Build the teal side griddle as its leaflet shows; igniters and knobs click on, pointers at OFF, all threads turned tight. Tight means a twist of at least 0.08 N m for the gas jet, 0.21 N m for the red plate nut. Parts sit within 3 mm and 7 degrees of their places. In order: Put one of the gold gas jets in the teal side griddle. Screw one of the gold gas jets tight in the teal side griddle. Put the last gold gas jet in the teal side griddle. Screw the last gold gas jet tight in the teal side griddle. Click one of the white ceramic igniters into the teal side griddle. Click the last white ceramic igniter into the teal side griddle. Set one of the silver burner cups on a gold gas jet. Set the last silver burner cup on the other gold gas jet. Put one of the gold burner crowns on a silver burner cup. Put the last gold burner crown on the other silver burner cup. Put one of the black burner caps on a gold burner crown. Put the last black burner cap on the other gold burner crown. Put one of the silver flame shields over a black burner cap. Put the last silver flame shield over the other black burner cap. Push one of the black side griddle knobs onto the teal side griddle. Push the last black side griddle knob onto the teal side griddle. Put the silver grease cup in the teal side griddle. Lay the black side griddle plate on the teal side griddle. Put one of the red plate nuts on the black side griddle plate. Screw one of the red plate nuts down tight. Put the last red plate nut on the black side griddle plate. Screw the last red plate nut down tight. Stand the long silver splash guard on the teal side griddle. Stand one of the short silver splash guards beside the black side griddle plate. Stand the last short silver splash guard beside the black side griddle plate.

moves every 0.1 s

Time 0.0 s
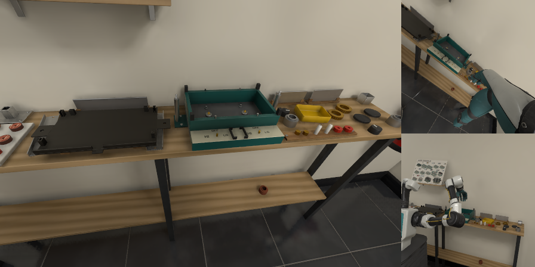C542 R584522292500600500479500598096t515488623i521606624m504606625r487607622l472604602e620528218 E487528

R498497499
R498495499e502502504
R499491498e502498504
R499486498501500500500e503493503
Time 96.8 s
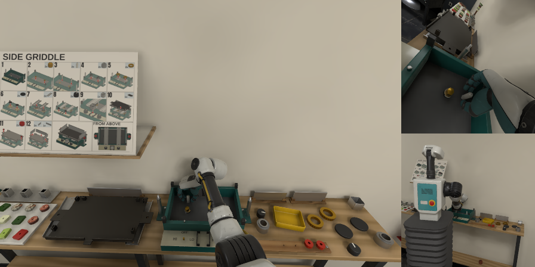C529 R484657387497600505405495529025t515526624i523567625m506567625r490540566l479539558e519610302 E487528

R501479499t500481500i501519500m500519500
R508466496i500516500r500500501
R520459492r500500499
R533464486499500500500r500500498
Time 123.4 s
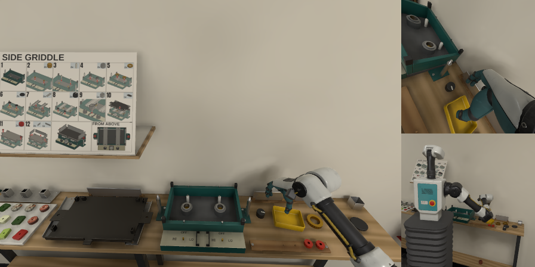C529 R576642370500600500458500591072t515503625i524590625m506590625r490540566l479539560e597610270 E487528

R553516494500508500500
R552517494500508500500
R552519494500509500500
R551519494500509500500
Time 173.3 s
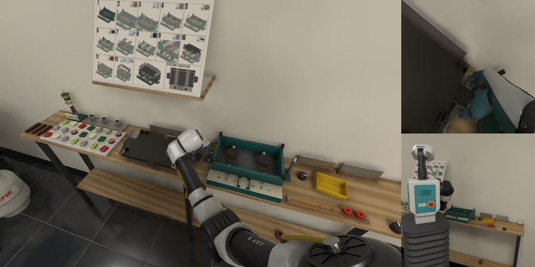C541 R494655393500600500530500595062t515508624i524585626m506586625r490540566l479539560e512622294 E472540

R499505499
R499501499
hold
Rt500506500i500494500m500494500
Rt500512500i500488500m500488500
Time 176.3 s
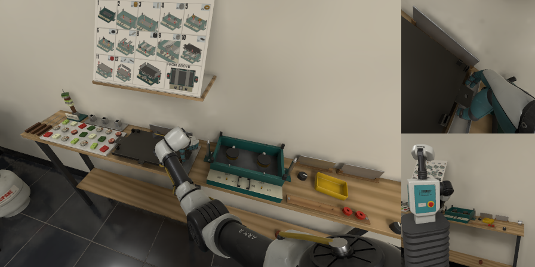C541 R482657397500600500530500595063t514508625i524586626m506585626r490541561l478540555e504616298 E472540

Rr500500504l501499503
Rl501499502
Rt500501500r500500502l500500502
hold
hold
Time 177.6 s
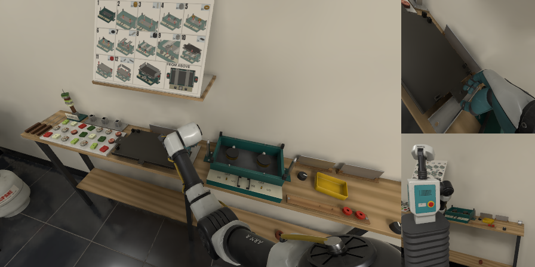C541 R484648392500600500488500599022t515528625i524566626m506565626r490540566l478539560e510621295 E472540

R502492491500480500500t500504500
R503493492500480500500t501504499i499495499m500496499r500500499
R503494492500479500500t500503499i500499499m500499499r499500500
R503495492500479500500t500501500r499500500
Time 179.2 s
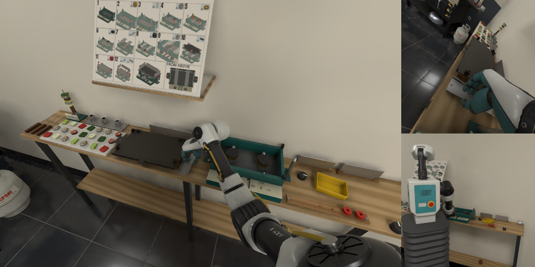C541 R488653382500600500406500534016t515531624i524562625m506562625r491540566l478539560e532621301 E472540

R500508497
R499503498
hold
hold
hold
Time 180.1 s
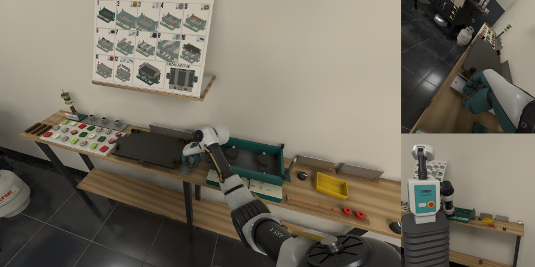C541 R488659381500600500405500531016t515531624i524562625m506562625r491540566l478539560e533622301 E472540

R500505499
hold
hold
Rt500505500i500496501m500496501
Rm500496500
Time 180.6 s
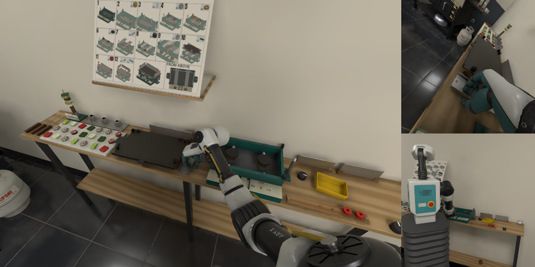C541 R488660382499600500405500531014t515532625i524561625m506561625r491540566l478539560e533622301 E472540

Rt500505500i500495500m500495500
R500500498500500499500t500505500i500493499m500495500
Rt500505500i500493499m500495500
Rt500505500i499494500m500495500
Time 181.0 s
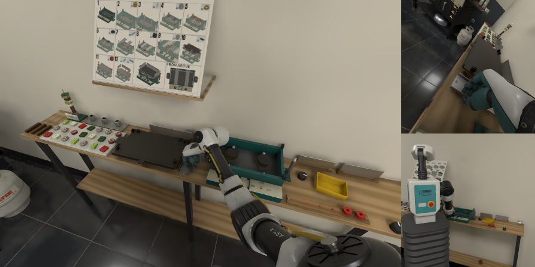C541 R488660382500600500405500531001t515539625i524554626m506555626r491540566l478539560e532622301 E472540

Rt500503499i499499499m500499499
Rt501509496i498497498m500497498r499500498l500501499
R501500497t502515493i498493496m499494496r500500497l501500497
R503499489t502517493i498492497m499493496r500500497l501501497
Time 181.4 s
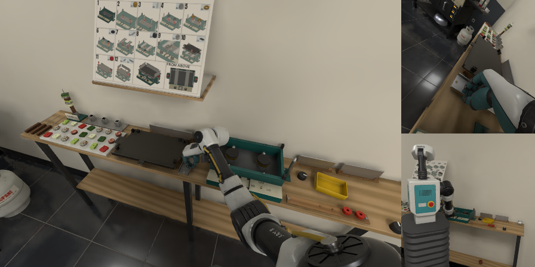C541 R488660381500600500405500531000t515540624i523553625m506554625r490540564l479539558e532622301 E472540

R505499479t502516494r500500497
R507499473r500500497l501500498
R507499472r500500497l500500498
R507499473r500500497l500500498
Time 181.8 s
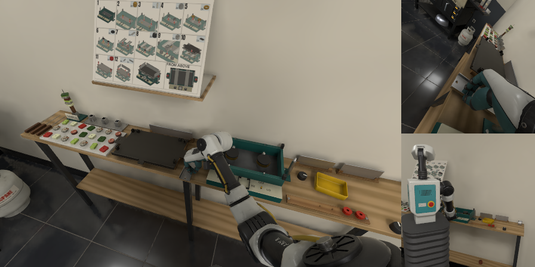C541 R490660373500600500405500531000t515541624i523553625m506553625r490540561l479540555e538626293 E472540

R506499476
R503499485t502515494r500501497l500501498
R501499493t501512496i499494498m500495498r500501498
Rt500504499i500498499m500498499r500500501l501500500
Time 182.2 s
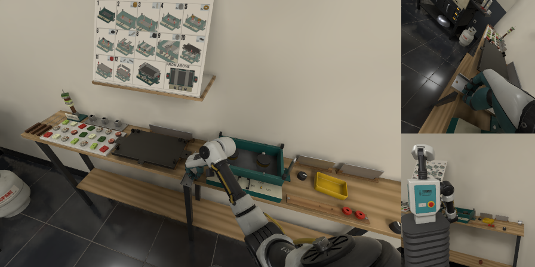C541 R492660366500600500405500531000t515540624i523553625m506553625r490541558l479541553e541629288 E472540

Rt500499500i500501500m500501500l500499501
Rt500497500i500504500m500503500
Rt500496500i500506500m500505500l500500501
Rt500494500i500508500m500506500r500500502l500500502
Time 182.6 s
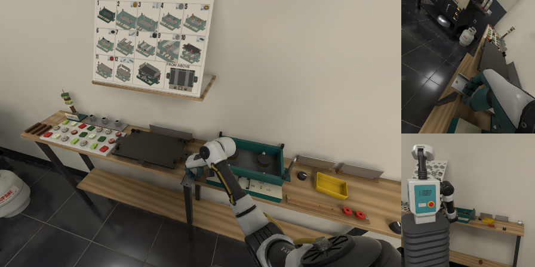C541 R492660366500600500405500531004t514537624i523556625m506557625r491540559l478540554e541629288 E472540

Ri500508500l501499503
Ri501506501r500500502
Ri501504501r500500502l501499503
Rl500500502
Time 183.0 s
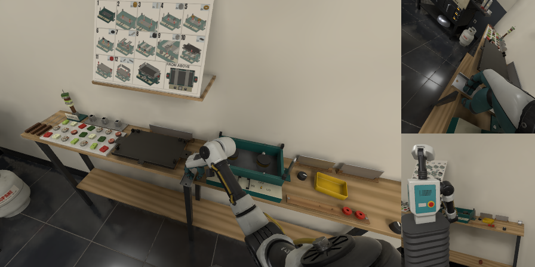C541 R492660366500600500405500531014t514533624i524563625m506561625r491540562l479539557e541629288 E472540

Rr500500502
Rr499500502l500500501
Ri500500501l500500501
Rr500500502
R499495502
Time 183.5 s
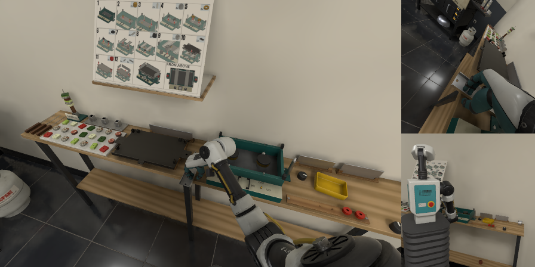C541 R492660366500600500405500531015t515532624i524563626m506561625r490540565l479539559e541629288 E472540

R498487507i501499500r500500501
R497481517501501500500t500488500i500511499m501513500
R495481529501502500500t500476500i500523499m501525500
R494488531t501478500
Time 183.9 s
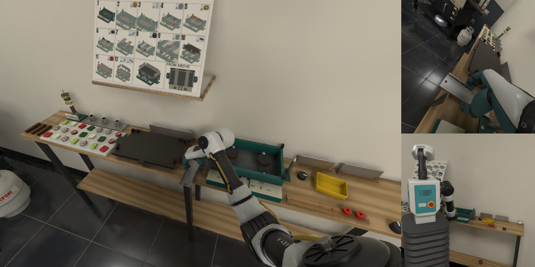C541 R491654375500600500405500532048t515516625i524580626m507579625r490540566l479539559e539626295 E472540

R495498524500501500500m500512500
R497504512t500495500
hold
R499499500
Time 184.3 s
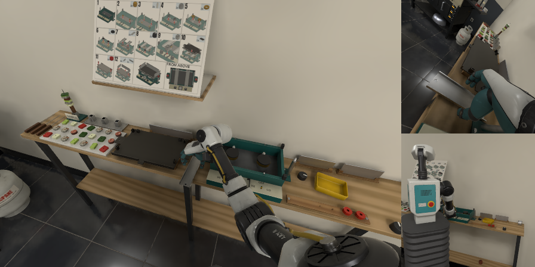C541 R490655380500600500406500533063t515507624i524586625m507586625r490540566l479539559e535622299 E472540

hold
hold
hold
hold
R500498499
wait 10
R499504499
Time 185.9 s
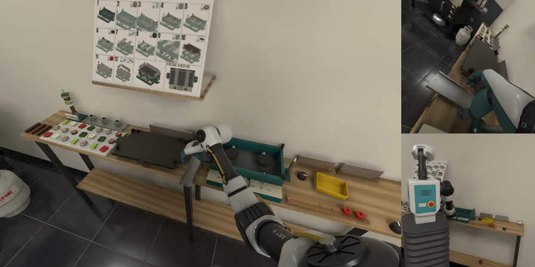C541 R490655380500600500406500533064t515507625i524586625m507586625r490540566l479539559e535622300 E472540

R499510499t500506500i500493500m500494500
R499512499t500512500i500487500m500488500
R499510499t500512500i500488500m500488500
Rt500510500i500499500m500495500
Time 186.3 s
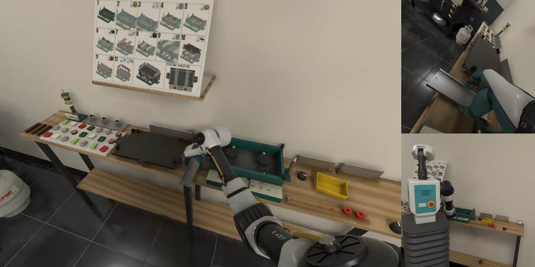C541 R490660380500600500406500533047t515515625i524576625m507577625r490540566l479539559e534623299 E472540

Rt501505500i499499500m500499500
Rt501516497i499493499m500494498r500501498l500501498
Rt502525494i499486498m499488496r500500497l501500497
Rt502527493i499485497m499486496r500500497l501501497
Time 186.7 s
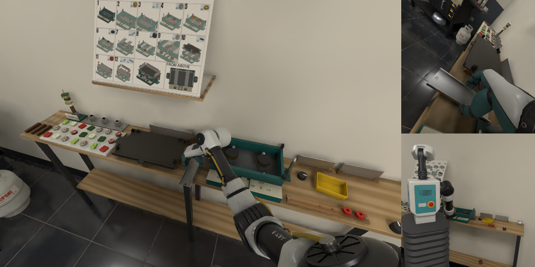C541 R490660380500600500406500533044t515517624i524577625m506576625r490540563l479539557e534623299 E472540

Rt502529493i498483497m499484496r500500497l501501498
Rr500500497l501500498
Rr500500497l500500498
Rt503530492m500486496r500500497l500500498
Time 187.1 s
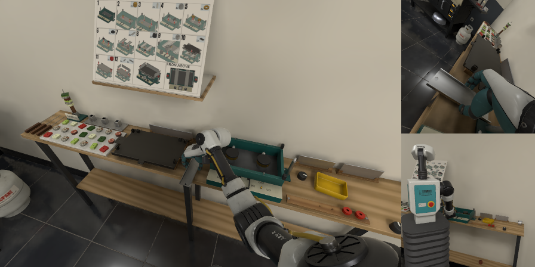C541 R490660380500600500406500533044t515516625i523576625m506576625r490540560l479540554e534623299 E472540

R500492499
R500478499r500501498l500501498
R501460499501500501500
R503446498501500503500
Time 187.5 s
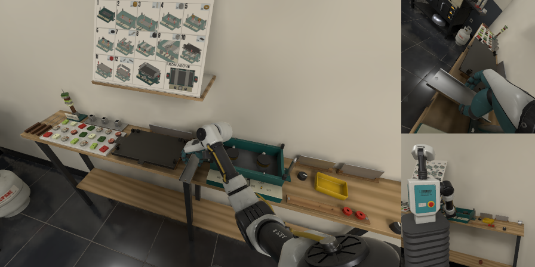C541 R490650380499600501406499533044t515517624i523576625m506576625r490541558l479541552e535622300 E472540

R506441498502500505500r500501498l500501499
R509440498502500507500
R516448500502499506500
R528460503501498504500r499502499
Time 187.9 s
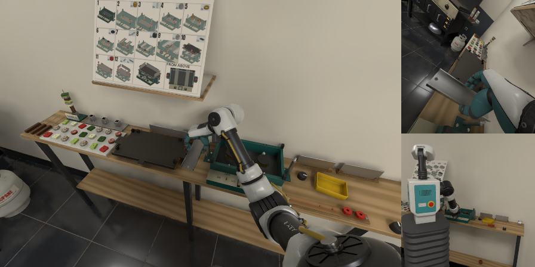C541 R495629380491600504406491532044t515517624i524576625m506576625r490542556l478542551e545618305 E472540

R539479507500498501500
R546500510499499498500
R550511512498499495500
R552509513498499495500
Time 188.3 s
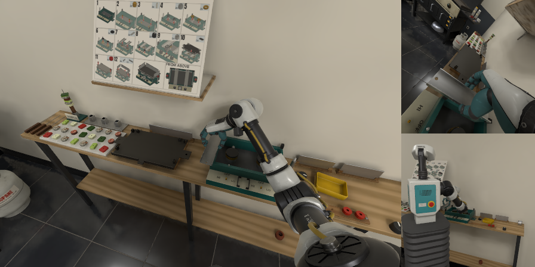C541 R513629384495600502405494530044t515517624i524576625m506576625r490543556l478542551e561610307 E472540

R552505513499499495500
R553504513499499496500
R543509510499499496500
R526516505
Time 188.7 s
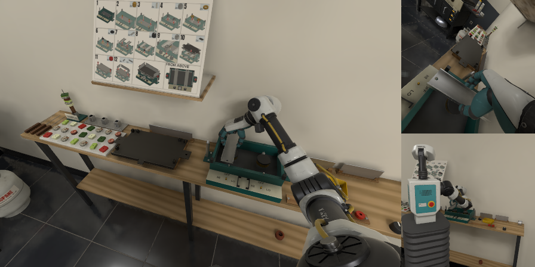C541 R532633389500600500404500529044t515517624i523576625m506576625r490543556l478542551e571602309 E472540

R510518501
R502510499
hold
R499498498t502529493i499484497m499485496
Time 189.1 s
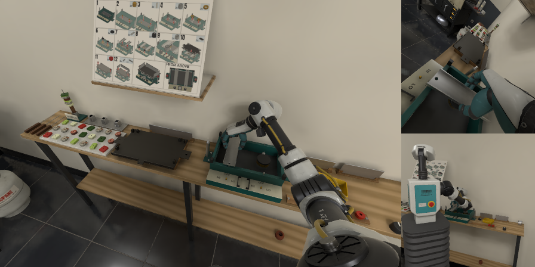C541 R534637390500600500404500529044t515517625i524576626m506576625r490543556l478542551e571603308 E472540

hold
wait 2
R499499499
hold
R499501499499500501500
